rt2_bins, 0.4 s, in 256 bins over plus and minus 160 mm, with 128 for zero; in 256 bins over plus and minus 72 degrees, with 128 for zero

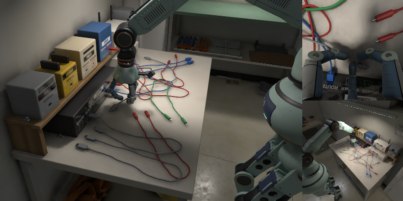R 604 119 26, 0 0 -100, 29 96 0, 22, tips 0 -19 133, 16 9 133, -17 9 133. Base. Camera 324 915 565, 19 -82 -54, -97 -25 4

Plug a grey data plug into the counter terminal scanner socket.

0 144 137 130 128 128 131 229 128 131 127 124 126 126 133 126 126 128 128 128
